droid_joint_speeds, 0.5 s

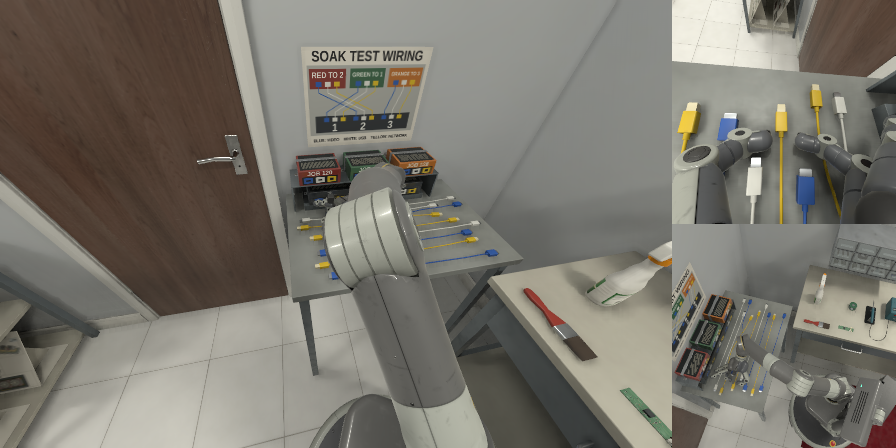R joints -58 36 -52 94 39 100 -71, 548 393 18, -20 62 -76, 90 42 10, 27, tips 0 -26 158, 30 125 157, 0 24 160, -30 126 156. Torso joints 500. Base. Head 17 41. Camera 37 207 558, 71 20 -67, 28 -96 2

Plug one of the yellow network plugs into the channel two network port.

[-0.06, 0.00, 0.00, 0.01, 0.05, -0.05, 0.05, 0.83, 0.000, 0.000, 0.000, 0.000, 0.000, 0.000, 0.000, 0.000, 0.000, 0.000, -0.003, 0.001, 0.000, 0.000, 0.000, 0.000, 0.00, 0.00]
